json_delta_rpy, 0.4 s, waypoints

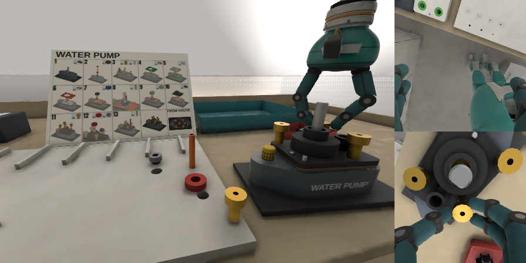R 343 -397 111, -1 -1 -100, 95 32 -1, 21, tips 0 -19 145, 12 19 146, -12 19 146. L 344 275 398, 0 0 -100, 0 -100 0, 126, tips 0 75 145, 12 -74 147, -12 -74 147. Base. Head -29 18. Camera 190 -45 189, 83 -45 -31, -48 -88 0

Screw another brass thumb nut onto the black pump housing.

{"right": {"position": {"x": 0.4, "y": -1.6, "z": 0.1}, "rotation": {"roll": 0.5, "pitch": -0.2, "yaw": 43.6}, "grip": 0.16, "thumb": {"thumb_x": 0.0, "thumb_y": 0.0, "thumb_z": -0.1}, "index": {"index_x": 0.0, "index_y": -1.0, "index_z": -0.3}, "middle": {"middle_x": 0.0, "middle_y": -0.6, "middle_z": 0.1}}, "left": {"position": {"x": -0.3, "y": 0.0, "z": 0.2}}, "base": {"forward": 0.1, "left": 0.0, "turn_left": 0.0}, "head": {"pan": 0.2, "tilt": -0.1}}
